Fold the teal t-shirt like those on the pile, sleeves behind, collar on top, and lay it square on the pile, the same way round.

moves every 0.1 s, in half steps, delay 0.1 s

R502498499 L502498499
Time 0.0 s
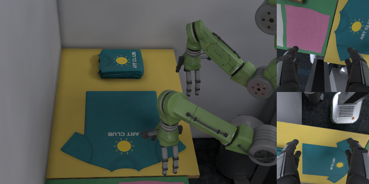C544 R568775546500600500523500403126t518426647i518574647m482574647r482426647e629736506 L539774451500600500477500597126t518574647i518426647m482426647r482574647e610728427

hold
Re496512501 Le498498501
hold
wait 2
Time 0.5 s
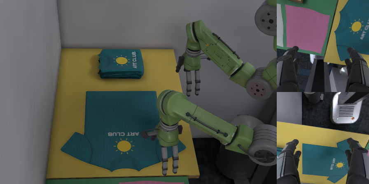C544 R568775546500600500523500403126t518426647i518574647m482574647r482426647e629738506 L538774451500600500477500597126t518574647i518426647m482426647r482574647e610728427

L504500499
hold
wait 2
B501498498
B506493493
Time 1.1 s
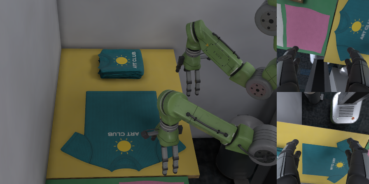C544 R568774546500600500523500403126t518426647i518574647m482574647r482426647e629738506 L539774451500600500477500597126t518574647i518426647m482426647r482574647e610728427

B514485484
B522477475
B528469467
B533462461
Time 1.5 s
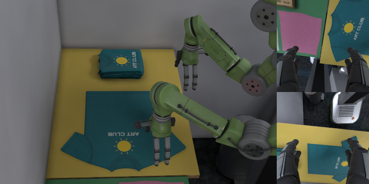C544 R565774556500600500517501401126t518426647i518574647m482574647r482426647e624738512 L531774462500600500483499599126t518574647i518426647m482426647r482574647e602728433

B538456456
B541453452
B542451449
B541451449
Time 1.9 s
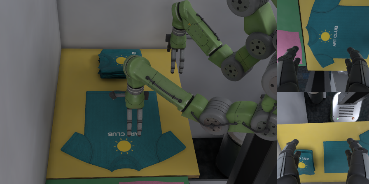C544 R556775584500600500503500400126t518426647i518574647m482574647r482426647e610738530 L509775496500600500497500600126t518574647i518426647m482426647r482574647e578728455

B541452450
B539454453
B536459457
B531465463
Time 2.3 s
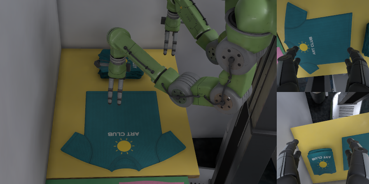C544 R554775614500600500488500401126t518426647i518574647m482574647r482426647e599738553 L494775534500600500512500599126t518574647i518426647m482426647r482574647e555728484

B525472470
B519479478
B512487486
hold
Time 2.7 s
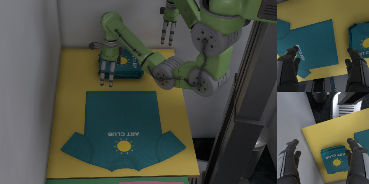C544 R554775631500600500480500402126t518426647i518574647m482574647r482426647e593737568 L487775557500600499520500598126t518574647i518426647m482426647r482574647e543728503

hold
B500500500
E510500
E535501
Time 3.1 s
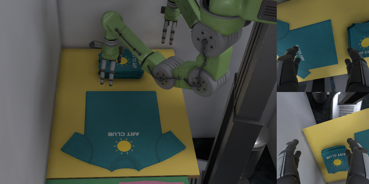C544 R555774630500600500480500402126t518426647i518574647m482574647r482426647e593737569 L488774556500600500520500598126t518574647i518426647m482426647r482574647e542728505

E569501
E599501
E614502
E612502
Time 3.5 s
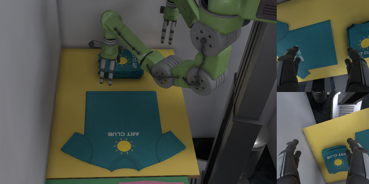C544 R554775632500600500480500402126t518426647i518574647m482574647r482426647e592738570 L487775558500600500520500598126t518574647i518426647m482426647r482574647e542728505

E591502
E557501
hold
hold
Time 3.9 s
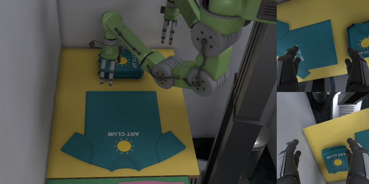C544 R554774631500600500480500402126t518426647i518574647m482574647r482426647e592738570 L487774557500600500520500598126t518574647i518426647m482426647r482574647e542728505

hold
hold
hold
hold
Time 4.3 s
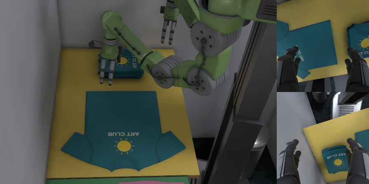C544 R554775632500600500480500402126t518426647i518574647m482574647r482426647e592738570 L487775558500600500520500598126t518574647i518426647m482426647r482574647e542728505

B500500501
B496501511
B490503528
B485505545
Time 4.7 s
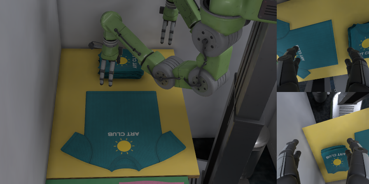C544 R552775630500600500482500402126t518426647i518574647m482574647r482426647e592738569 L487775555500600500518500598126t518574647i518426647m482426647r482574647e542728504

B483505552
B483505549
B487504537
B494502518
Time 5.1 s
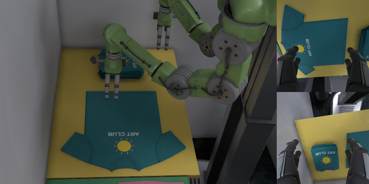C544 R545774618500600500496500400126t518426647i518574647m482574647r482426647e593738565 L492774534500600500504500600126t518574647i518426647m482426647r482574647e553728493

hold
hold
hold
hold
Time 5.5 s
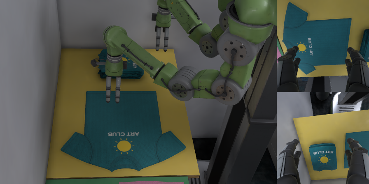C544 R543775618500600500498500400126t518426647i518574647m482574647r482426647e593738564 L491775533500600500502500600126t518574647i518426647m482426647r482574647e555728491

hold
hold
hold
hold
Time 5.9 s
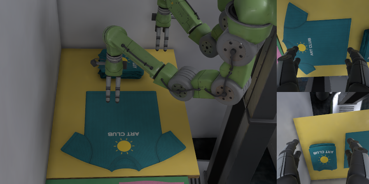C544 R544774617500600500498500400126t518426647i518574647m482574647r482426647e593738564 L492774532500600500502500600126t518574647i518426647m482426647r482574647e555728491

hold
R496500494500494500500t500502500i500499500m500499500r500501500 L505500492500494500500t500498500i500502500m500502500r500498500
R495500486500486500500t500507500i500493500m500493500r500507500 L509498485500486500500t500493500i500507500m500507500r500493500
R495498480500482500500t500512500i500488500m500488500r500512500 L513500479500482500500t500488500i500512500m500512500r500488500
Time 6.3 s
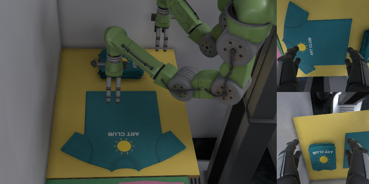C544 R543775617500600500501500400126t518428647i518573647m482573647r482427647e593738564 L492775532500600500499500600126t518573647i518428647m482428647r482572647e555728491

R494498476500480500500t500511500i500489500m500489500r500511500 L514500475500480500500t500489500i500511500m500511500r500489500
R492502475500478502500t500508499i500490499m500490499r500510499 L516502471500478500500t500491500i500511500m500511500r500489500
R490504475500476502500t500506500i500489500m500489500r500511500 L514502473500476500500t500494500i500511500m500511500r500489500
R488506475500474500500t500505500i500489500m500489500r500511500 L516506473500474500500t500496500i500511500m500511500r500489500
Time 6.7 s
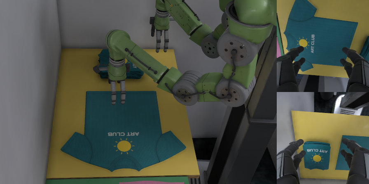C544 R541775612500600500517500402101t518441647i518558647m482558647r482442647e594737563 L495775526500600500483500598101t518559647i518442647m482442647r482558647e558730488

R488506473500474500500t500506500i500488500m500488500r500512500 L518508471500474500500t500495500i500511500m500511500r500489500
R488508471500472500500t500507500i500489500m500489500r500511500 L518508467500472500500t500493500i500511500m500511500r500489500
R488510469500470500500t500508500i500489500m500489500r500511500 L520508465500470500500t500492500i500511500m500511500r500489500
R486510467500470500500t500508500i500488500m500488500r500512500 L522512463498470500500t500491500i500512500m500512500r500488500
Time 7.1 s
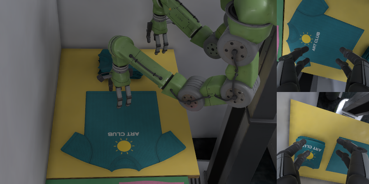C544 R538777606501600500538500407079t518449647i518544647m482544647r482456647e597738563 L498777520500600500462500593080t518551647i518456647m482456647r482544647e563732484

R486512467500470502500t500509500i500495500m500495500r500505500 L522514463498470500500t500491500i500510500m500505500r500490500
R486514469498468502500t500509500i500495500m500495500r500505500e512498501 L524514463500468500500t500491500i500505500m500505500r500495500
R486516469498466500500t500509500i500496500m500496500r500504500e510496503 L524516463500468500500t500492500i500503500m500504500r500497500
R486516467500466500500t500502500i500494499m500494499r500506499e510498505 L525518461500468500500t500498499i500505499m500505499r500495499
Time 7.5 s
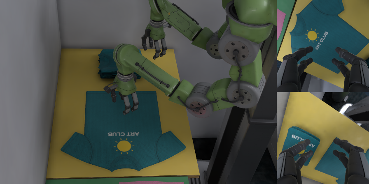C544 R534780599500600500559500419060t518460647i518536647m482536647r482464647e599738564 L503780512500600500441500581059t518540647i518466647m482464647r482534647e569735479

R486516465500468502500t500513498i500478495m500478495r500522495 L527518462500466500500t500488498i500521495m500521495r500479495
R486518465500468502500t500504500i500499500m500499500r500501500 L527518462500466500500t500496500i500500499m500501500r500500499
R486518467500466500500t500510498i500492498m500492498r500508498 L527520462498468500500t500491499i500507499m500508499r500493499
R486520469500466500500t500498501i500510502m500510502r500490502 L527520462498468500500t500502501i500490502m500491502r500510502
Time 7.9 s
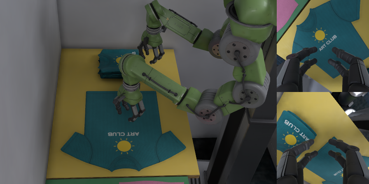C544 R531784592500600500577500437040t518469646i518525645m482525645r482475645e601738565 L508784504500600501423499563041t518532646i518475645m482474645r482525645e577738475

R486520469498468502500 L527522462500466500500
R488524469498468502500t500496501 L527524462500468500500t500503501
R488526469500468500500 L528526464500470500500t500501500
R488528469500470500500 L528528464500470500500
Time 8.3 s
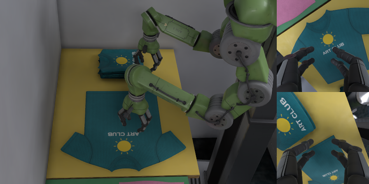C544 R527789585500600500591500458048t518468647i518532647m482532647r482468647e601740567 L514789495500600500409500542049t518533647i518468646m482468647r482532646e585741472

R488530473500472502500i500501500m500501500r500499500 L526530464498470500500i500499500m500499500r500501500
R490532473500472502500 L526532466498470498500
R488532473500472502500 L526534468500472500500
R490530475498474500500 L526532470500474500500
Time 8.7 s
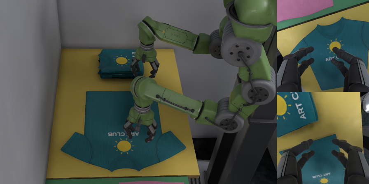C544 R524796579500600501598500479049t518467647i518533647m482533647r482467647e600741569 L520796487500600500402500521050t518533647i518467646m482467647r482533646e593742470

R491530477498476500500 L526532472500476500500
R491528479500478502500 L524530473500478500500
R493528482500480502500 L520526475500480500500
R493524484500482500500 L518524477500482500500
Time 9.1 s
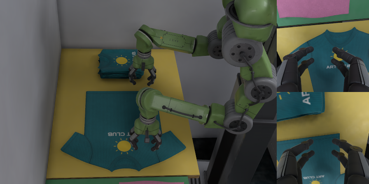C544 R522804573500600500600500499050t518467647i518533647m482533647r482467647e599743570 L525804481500600501400500501050t518533647i518467646m482467647r482533646e601743469

R497520486500484500500 L517522481498484500500
R497512490 L511512491
L504504496
L502500500500500500500
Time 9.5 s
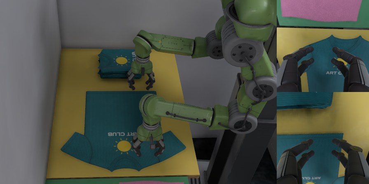C544 R521807571500600500600500506050t518467647i518533647m482533647r482467647e598743570 L527807478500600500400500494050t518533647i518467646m482467647r482533646e604743470

R502498502500500500500
hold
R502500500
L500500500
R502510498 L500510500
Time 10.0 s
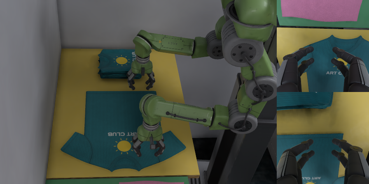C544 R521807571500600500600500506050t518467647i518533647m482533647r482467647e598743570 L527807478500600500400500494050t518533647i518467646m482467647r482533646e604743470

R502522498 L502522502
R504530498 L502528502
R504530500 L502530502
R502530500 L502530502
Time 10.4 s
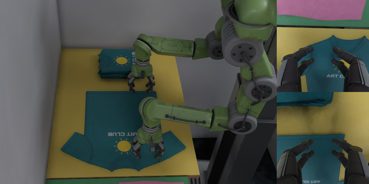C544 R522812571500600500600500506050t518467647i518533647m482533647r482467647e598744571 L528812479501600500400501494050t518533647i518467646m482467647r482533646e603744470

R502528498 L504530504
R504524498 L502524502
R502518500 L502518500
R502514500 L500512500
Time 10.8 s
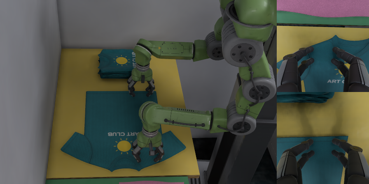C544 R522818571500600500600500506050t518467647i518533647m482533647r482467647e598745571 L528818479501600500400501494050t518533647i518467646m482467647r482533646e603745469

R500510500 L502510500
R500506500 L502508500
R502504500 L502506500
R502504500
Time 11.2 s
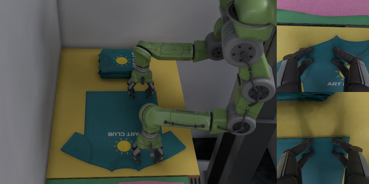C544 R522820571500600500600500506050t518467647i518533647m482533647r482467647e598745571 L528820479500600500400500494050t518533647i518467646m482467647r482533646e603745469

L500502500
hold
hold
R502504500t500503500i500497500m500497500r500503500 L502502500t500497500i500502500m500503500r500498500
Rt500505500i500495500m500495500r500505500 L502504500t500495500i500505500m500505500r500496500
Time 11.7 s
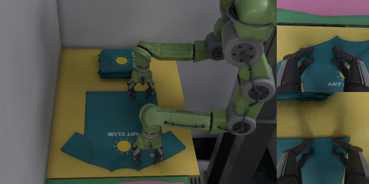C544 R522820571500600500600500506050t518467647i518533646m482533646r482467646e598745571 L528820479500600500400500494050t518533647i518467646m482467646r482533646e603745470

R502504500
Rt500505500i500495500m500495500r500505500 Lt500495500i500505500m500505500r500496500
Rt500505500i500495500m500495500r500505500 Lt500495500i500505500m500505500r500496500
Rt500505500i500495500m500495500r500505500 Lt500495500i500505500r500496500
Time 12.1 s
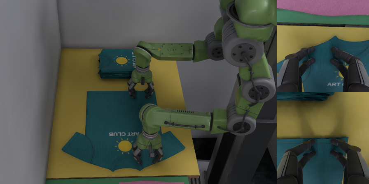C544 R522820571500600500600500506039t518473647i518528646m482528646r482472646e598745571 L528820479500600500400500494039t518527647i518473646m482472646r482529646e603745469

Rt500505500i500495500m500495500r500505500 Lt500495500i500504500m500505500r500496500
Rt500505500i500496500m500495500r500505500 Lt500495500i500504500m500504500r500496500
Rt500505500i500496500m500496500r500504500 Lt500495500i500504500m500504500r500496500
Rt500505500i500496500m500496500r500504500 Lt500495500i500504500m500504500r500496500
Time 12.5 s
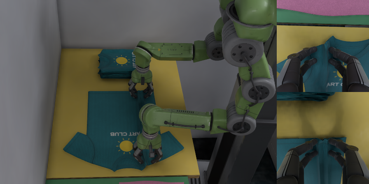C544 R522820571500600500600500506028t518479647i518523646m482523646r482478646e598745571 L528820479500600500400500494028t518522646i518478646m482476646r482524646e603745469

Rt500505500i500496500m500496500r500504500 Lt500495500i500504500m500504500r500496500
Rt500505500i500496500m500496500r500504500 Lt500495500i500504500m500504500
Rt500505500i500496500m500496500r500504500 Lt500496500i500504500m500504500r500497500
Rt500505500i500496500m500496500r500504500 Lt500496500i500504500m500504500r500497500
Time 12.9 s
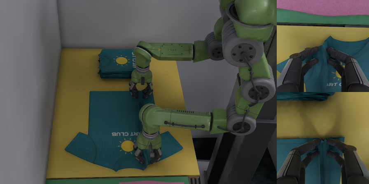C544 R522820571500600500600500506017t518485646i518518646m482518646r482482646e598745571 L528820479500600500400500494017t518516646i518482646m482481646r482520646e603745469

Rt500505500i500496500m500496500r500504500 Lt500496500i500504500r500497500
Rt500505500m500496500r500504500 Lt500496501i500504501m500504501r500497501
Rt500505500i500496500m500496500r500504500 Lt500496501i500504501r500497501
Rt500505500m500496500r500504500 Lt500496500i500505500m500504500r500496500
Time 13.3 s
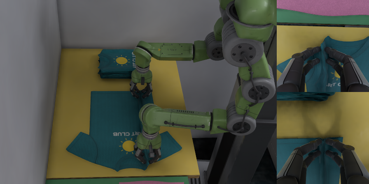C544 R522820571500600500600500506008t518491647i518514646m482514646r482487646e598745571 L528820479500600500400500494009t518511647i518486647m482485646r482517646e603745469

Rt500505500i500496500m500496500r500504500 Lt500494500i500506499m500505500r500495500
Rt500505500i500496500m500495500r500504500 Lt500494500i500507499m500505500r500495500
Rt500502499i500495500m500495500r500504500 Lt500499499m500505500r500496500
Rt500500499i500494500m500494500r500505500 Lt500500499i500502499m500506500r500495500
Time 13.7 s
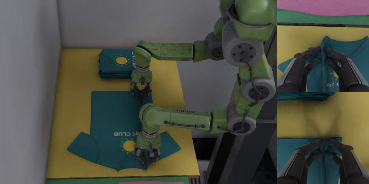C544 R522820571500600500600500506004t518494648i518514647m482511647r482490646e598745571 L528820479500600500400500494003t518507648i518488648m482489647r482512647e603745469

Ri500498499m500494499r500505500 Lm500506500r500495500
Rm500493499r500506499 Lm500506500r500494500
Rt500502499i500496499m500496499r500503499 Lt500498499i500504499m500504499r500497499
Rt500515493i500478490m500479489r500521489 Lt500485493i500522490m500521489r500479489
R500502500t500525485i500463478m500464476r500536476 L500502498t500474485i500536477m500536475r500464476
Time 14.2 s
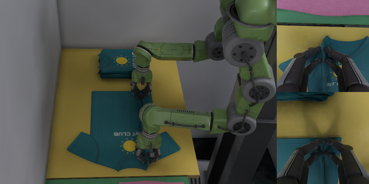C544 R522820571500600500600500506004t518492647i518512647m482510648r482491648e598745571 L528820479500600500400500494003t518509647i518490647m482491648r482511648e603745470

R500494500t500531479i500457468m500456466r500543466 L500494498t500468479i500543467m500543466r500456467
R498488500r500543467 L498488500
R496482500m500457467 L496482500i500543468r500457468
R496480502 L496480498
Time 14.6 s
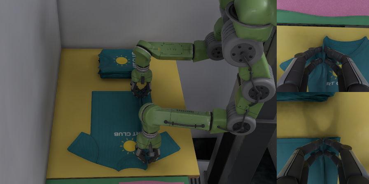C544 R521818571500600500600500506001t518494646i518510646m482509647r482492647e598745571 L527818479500600500400500494001t518507647i518491646m482493647r482510647e603745470

R494478502 L494478498
R492476499 L492476499
R490472499 L490474499
R486472501 L486470497
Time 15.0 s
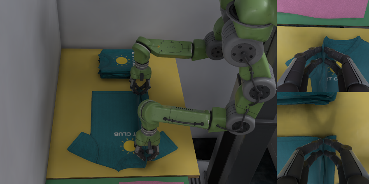C544 R520814571500600500600500506001t518494646i518510646m482509647r482492647e597745571 L526814479500600500400500494001t518508647i518491646m482493647r482510647e602744470

R480470501 L482468497
R476466498 L476468498
R472466498 L472466498
R468466498 L468464498
